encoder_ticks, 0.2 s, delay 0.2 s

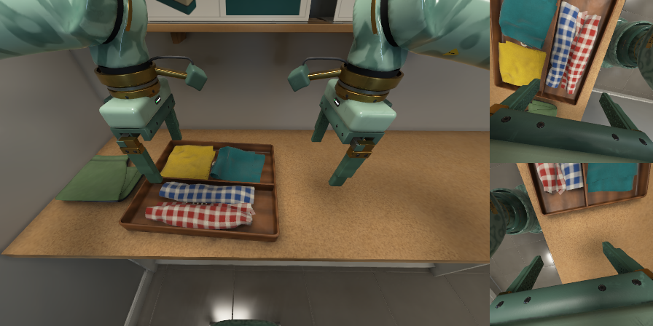R joints 123 42 -84 117 155 -123 32, 423 -156 1052, 1 1 -100, 100 -2 1, 108. L joints 128 40 -91 115 154 -119 25, 429 153 1054, 0 0 -100, -100 2 0, 108. Torso joints 233. Base. Head 0 46. Camera 194 0 1267, 70 0 -72, 0 -100 0
3445,2524,1092,3378,3807,645,2411,108,3505,2507,1017,3355,3800,699,2331,108,233,0,0,2048,2048,2569

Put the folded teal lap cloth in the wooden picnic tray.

done
